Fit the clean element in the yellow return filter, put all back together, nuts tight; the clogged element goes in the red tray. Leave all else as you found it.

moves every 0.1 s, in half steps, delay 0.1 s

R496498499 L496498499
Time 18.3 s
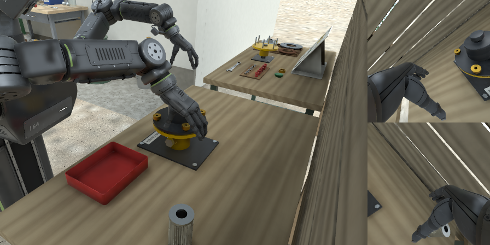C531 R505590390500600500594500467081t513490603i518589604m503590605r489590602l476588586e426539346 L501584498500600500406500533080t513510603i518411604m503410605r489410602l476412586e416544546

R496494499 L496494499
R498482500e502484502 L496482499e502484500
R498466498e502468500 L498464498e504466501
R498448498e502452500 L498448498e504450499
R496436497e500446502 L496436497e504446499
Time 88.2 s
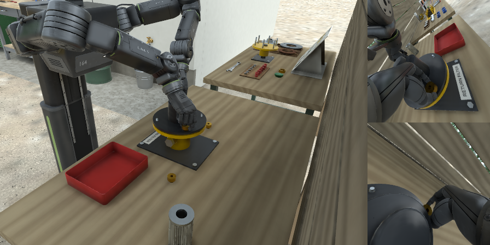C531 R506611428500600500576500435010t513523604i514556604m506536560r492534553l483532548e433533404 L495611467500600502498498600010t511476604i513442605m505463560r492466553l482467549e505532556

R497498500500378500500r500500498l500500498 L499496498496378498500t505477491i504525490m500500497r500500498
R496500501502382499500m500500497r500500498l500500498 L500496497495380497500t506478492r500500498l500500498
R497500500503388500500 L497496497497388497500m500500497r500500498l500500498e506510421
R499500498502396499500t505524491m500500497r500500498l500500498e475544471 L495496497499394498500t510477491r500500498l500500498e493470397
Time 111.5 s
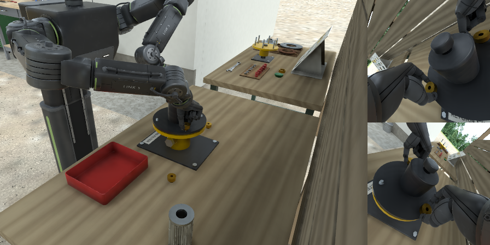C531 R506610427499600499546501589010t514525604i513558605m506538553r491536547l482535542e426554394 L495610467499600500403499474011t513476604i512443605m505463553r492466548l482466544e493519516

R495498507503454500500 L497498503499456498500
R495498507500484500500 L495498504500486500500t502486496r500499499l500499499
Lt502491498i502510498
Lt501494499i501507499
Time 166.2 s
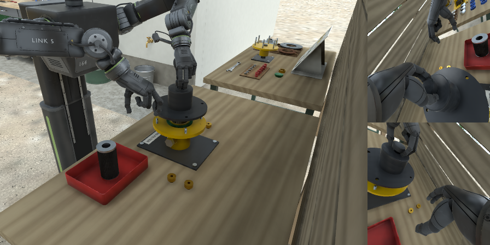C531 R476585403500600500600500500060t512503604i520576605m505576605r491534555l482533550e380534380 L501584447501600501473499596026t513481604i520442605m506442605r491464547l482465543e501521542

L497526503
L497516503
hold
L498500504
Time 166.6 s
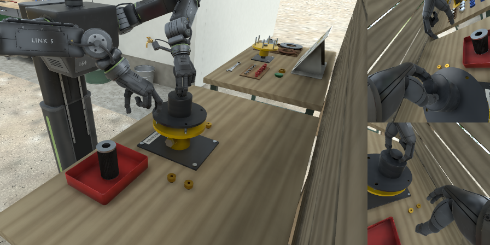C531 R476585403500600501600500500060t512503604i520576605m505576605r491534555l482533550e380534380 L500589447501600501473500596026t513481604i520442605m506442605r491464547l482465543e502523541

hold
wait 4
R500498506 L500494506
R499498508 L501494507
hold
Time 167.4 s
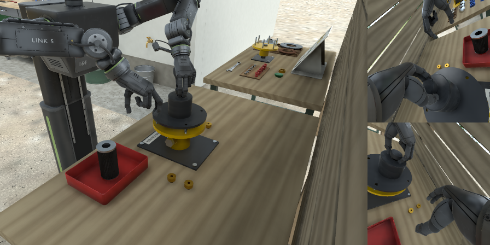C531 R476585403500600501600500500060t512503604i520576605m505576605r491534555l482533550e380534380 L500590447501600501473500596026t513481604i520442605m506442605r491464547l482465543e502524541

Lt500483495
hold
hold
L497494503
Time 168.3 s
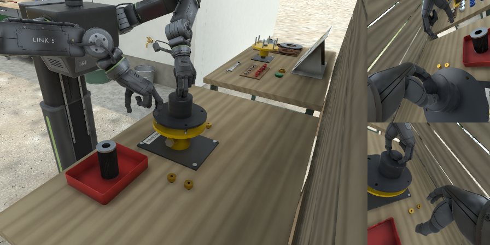C531 R476585404500600500600500500060t512503604i520576605m505576605r491534555l482533550e381534380 L501591447501600501473500596027t513481604i520442605m506442605r491464547l482465543e502524541

L497506503
L498508504
L498508504
L498508504502500499500
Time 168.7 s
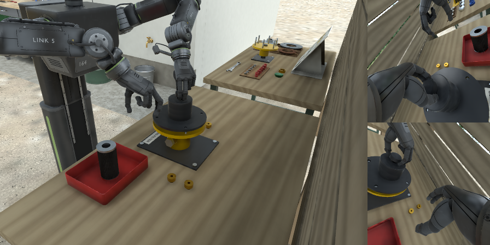C531 R476585404500600500600500500060t512503604i520576605m505576605r491534555l482533550e381534380 L501593447501600501473500596027t513481604i520442605m506442605r491464547l482465543e503525541

L497508503
L497506503
L497504503
R498498501 L501504502
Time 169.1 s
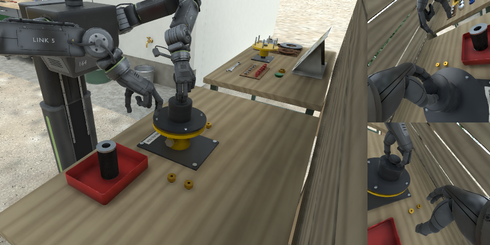C531 R476585404500600500600500500060t512503604i520576605m505576605r491534555l482533550e381534380 L501595447502600501473499596027t513481604i520442605m506442605r491464547l482465543e503526540

hold
L503504503
L501504507
L498504507
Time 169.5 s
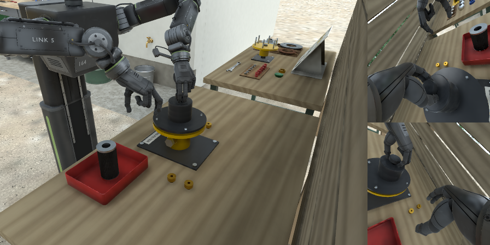C531 R476585404500600500600500500060t512503604i520576605m505576605r491534555l482533550e381534380 L501595447502600501473500596027t512482604i520443605m506443605r491464547l482465543e503527540

L495504507
L493504504
L491504502
L493504498
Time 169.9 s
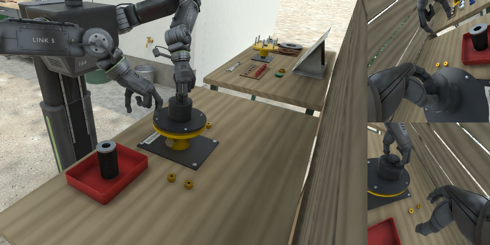C531 R476585404500600500600500500060t512503604i520576605m505576605r491534555l482533550e381534380 L501595448502600500473500596027t512482604i520443605m506443605r491464547l482465543e503527541

L495504497
L496504495
L500502497
L506504500
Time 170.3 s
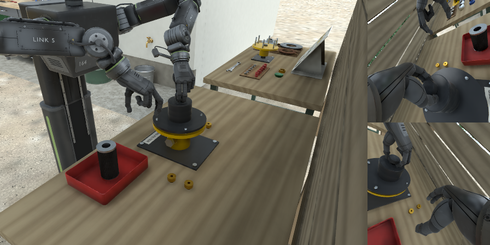C531 R476585404500600500600500500060t512503604i520576605m505576605r491534555l482533550e381534380 L500595447502600501473500596026t512482604i520443605m506443605r491464547l482465543e503527540

Lt502481495
L500498506
L497498505
hold
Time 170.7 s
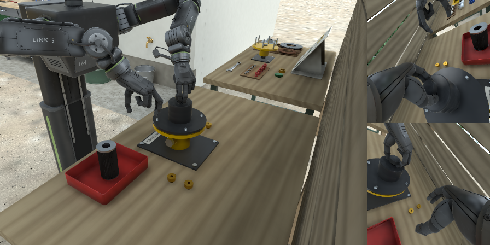C531 R476585404500600500600500500060t512503604i520576605m505576605r491534555l482533550e381534380 L501596447501600501473499596026t513482604i520443605m506443605r491464547l482465543e503527540

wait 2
Lt502483496i499506499m499507497
L498500504t501492499i499503500m500503499
L498500504500500500500t500501500i500501500m501500500
Li500499500m500499500
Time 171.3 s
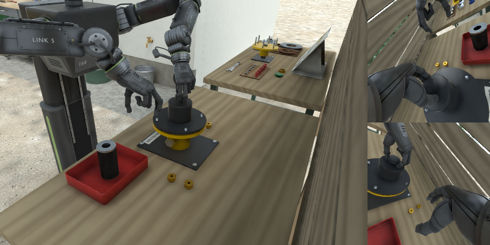C531 R476585404500600500600500500060t512503604i520576605m505576605r491534555l482533550e381534380 L501596447502600501473499596028t513483604i520442605m506442605r491464547l482465543e503527540

Lt500502500i500498500m500499500
L497498503t500502500i500497500m500498500
L497488503t500504500i500496500m500496500
L498476504t500507500i500490500m500489500r500501504l500501503e495486504
L505458515t500505500i500491500m500489499r500501503e493478517
L514450528i500495500m500494500r500502506l501502505e493478535
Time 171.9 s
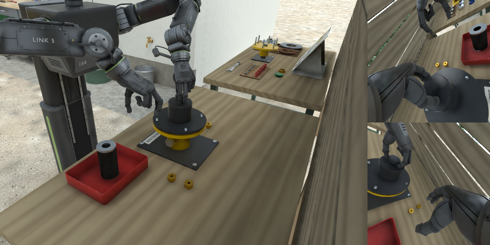C531 R476585404500600500600500500060t512503604i520576605m505576605r491534555l482533550e381534380 L500594447501600501473499596038t512487604i520436605m506436605r491464548l482465543e503526540

L527454553m500499500r500500503l500500503e497488561
L542464577m500502500r500500503e498500584
L554476599l500500501e498512602
L560488609r500501503e493522609
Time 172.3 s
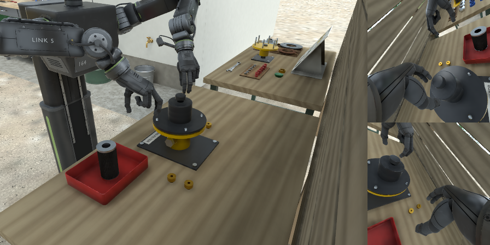C531 R476585404500600501600500500060t512503604i520576605m505576605r491534555l482533550e381534380 L505587454502600501473500596047t512490604i520431605m506430605r491465553l481466548e502523550

L560492609r500500502l501500501e489528607
L556494602r500500501l501500501e486530594
L544496581
L530498559
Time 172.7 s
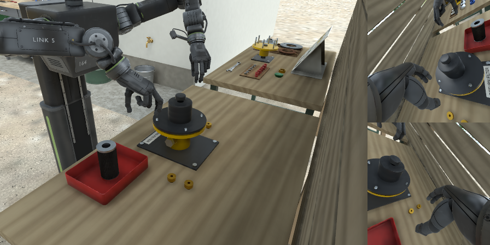C531 R476585404500600500600500500060t512503604i520576605m505576605r491534555l482533550e381534380 L514585471502600501473500596046t512490604i520431605m506431605r491466555l482466549e500527568

L515498532
Ll500501501
hold
L498498501
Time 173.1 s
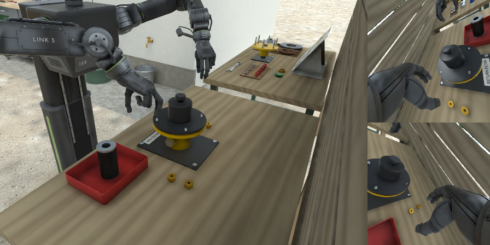C531 R476585404500600500600500500060t512503604i520576605m505576605r491534555l482533550e381534380 L519585480501600501473500596046t512490604i520431605m506431605r491466555l482467550e499530575

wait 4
L499500498
hold
hold
hold
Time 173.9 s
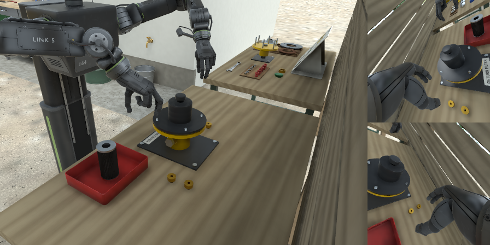C531 R476585404500600500600500500060t512503604i520576605m505576605r491534555l482533550e381534380 L519585480501600501473499596046t512490604i520431605m506431605r491466555l482468550e499530575

hold
Lt500502501i499497501m499504499
Lt500508501i497490501m498517491
Lt500515500i495484500m499528476
Lt500517498i494484498m500526463
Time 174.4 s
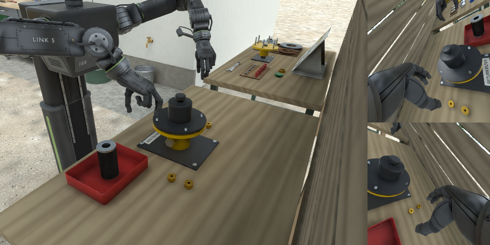C531 R476585404500600500600500500060t512503604i520576605m505576605r491534555l482533550e381534380 L519585480502600501473499596049t512495605i518424606m504443600r491466555l482468550e499530575

Lm502515468
hold
hold
Lm500500498
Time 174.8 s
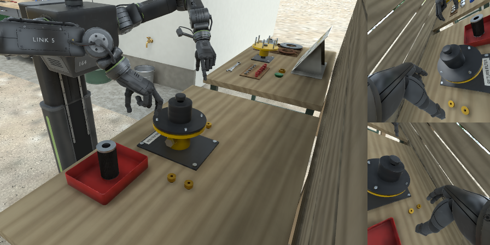C531 R476585404500600500600500500060t512503604i520576605m505576605r491534555l482533550e381534380 L519585480501600501473499596059t512510603i513411604m505464564r491466555l482468550e499530575

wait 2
Rt500498500i499502500m500495499
Rt500494500i497507500m499481492
Rt500490500i495511500m500465474
Rt500489499i494511498m500468463
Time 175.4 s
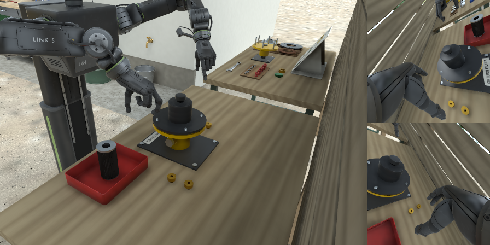C531 R476585404500600500600500500060t512499604i518581605m504563601r491534555l482533550e381534380 L519585480502600501473499596060t512510603i513411604m505463562r491466555l482468550e499530575

Rt500492499m502482470
hold
Rm500498494
Rm500500496
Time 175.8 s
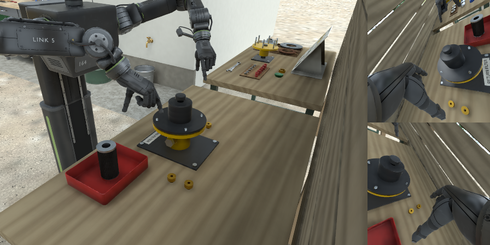C531 R476585404500600500600500500061t512490603i513589604m505537566r491534555l482533550e381534380 L519585480501600501473499596060t512510603i513411604m505463562r491466555l482468550e499530575

hold
Rm500500498
hold
Rt500507502i500493502 Lt500493501i499502500
R503504500500498500500t500512501i500486502 L501504502t500488501i499507501
R510510499500494500500t500515501i500483501 L504510502500498500500t500485501i500511501
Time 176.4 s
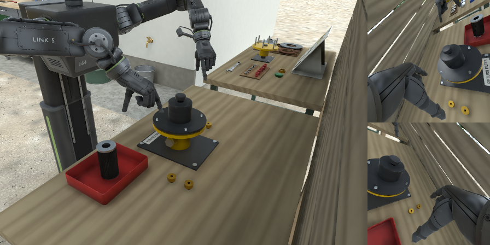C531 R476585404500600500600500500059t512491604i513588604m505536562r491534555l482533550e381534380 L519585480501600501473499596058t512509604i513412604m505463562r491466555l482468550e499530575

R521520497500490500500t500511500i500488500 L511522504500496500500t500487500i500515501
R532530494500486500500t500510500i500489500 L518530503498492501500t500487500i500513500
R540538492500484500500t500510500i500495500 L524538503498492501500t500493500i500512500
R547544491499480498500t500505500i500495500 L525544502498490501500t500496500i500501500
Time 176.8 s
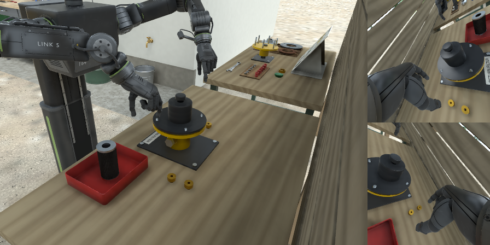C531 R479588403500600501600500505034t512506605i513570605m505536562r491534555l482533550e384535380 L521588480501600501471499596033t512492604i512428605m505463562r491466555l482468550e500531574

R550546491499480498500t500503500i500497500 L527548503498490501500t501491499i501505500m500500499l501500499
R549548489499480498500t500502500 L527548503498490501500t500497500i500503500m499500500l501500500e510516487
R545556491500480500500i500497500l501499500 L524556503500490500500t500497500i500507500m500500499e510514484
R539568493500480500500t501510498i501489498m500500498r500500499l501500499 L523568502499490498500t500502500i500501500m500500501e511520482
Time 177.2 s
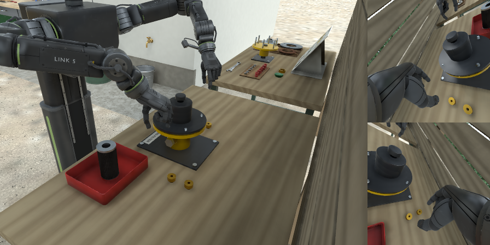C531 R488596401500600500599500517026t512512605i513565605m505536562r491534555l482533550e393538381 L526596480500600500466500594022t513483604i513434605m505463562r491466555l482468550e501535573

R532588494500482497500t500501500i500498500m500501500r500499500l501500500 L517588501499490498500e514536483
R525602495500484497500i500503500m500500501 L513602502500492500500i500499500m500500501e517558483
R516610497499486498500m500500501 L510610502500492500500e517566480
R511608498499488498500 L507608502500494500500e514558477
